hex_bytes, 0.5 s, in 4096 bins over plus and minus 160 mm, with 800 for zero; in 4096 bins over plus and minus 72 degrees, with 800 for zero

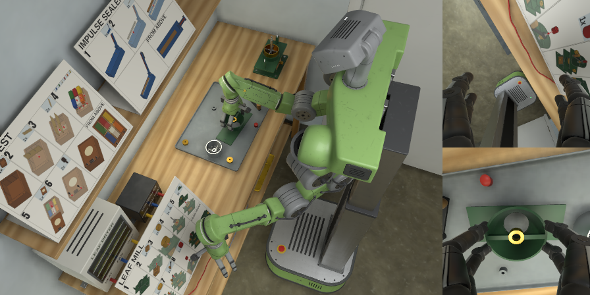R -64 1520 1061, 0 100 0, -53 0 -85, 78, tips 19 -47 147, 18 47 146, -18 45 146, -18 -45 146. L -124 1432 429, 0 100 0, -55 0 83, 126, tips 18 74 147, 18 -74 147, -18 -74 147, -18 74 147. Base. Camera 1580, -7 85 52, 100 8 0

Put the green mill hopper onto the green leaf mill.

7B77466868008017F07F8800800800800800800800800800800800800800800800800800800000800800800800800800800800800800800800800800800
